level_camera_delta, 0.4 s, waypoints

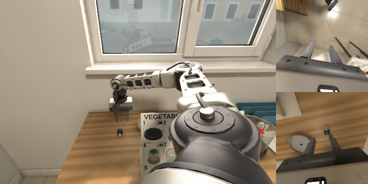R -82 451 516, 1 100 0, -99 1 -10, 45. L -392 237 -166, 0 100 0, 4 0 -100, 49. Base. Head -62 29. Camera 1375, 0 49 87, 100 0 0

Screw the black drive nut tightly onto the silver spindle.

R488561528501500500500 L500500500 B500500500
